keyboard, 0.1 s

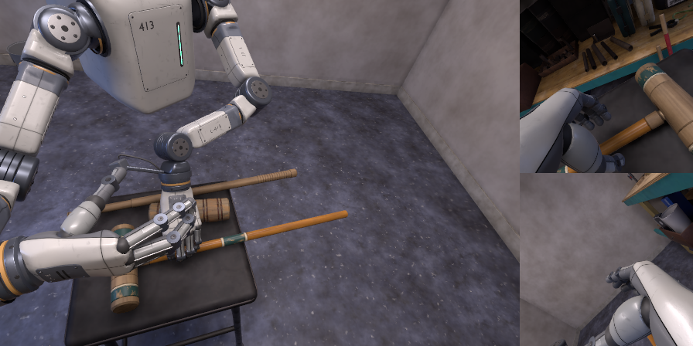R -107 288 217, 42 1 91, 91 0 -42, 94, tips 15 -8 124, 21 102 125, 4 101 125, -12 102 122, -27 99 105. L -131 577 298, -11 99 -3, -33 -1 94, 50, tips 15 -14 124, 21 -79 126, 4 -79 126, -13 -80 122, -28 -82 109. Camera 1245, 9 73 68, 99 -12 0

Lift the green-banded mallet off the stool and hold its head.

L> f9
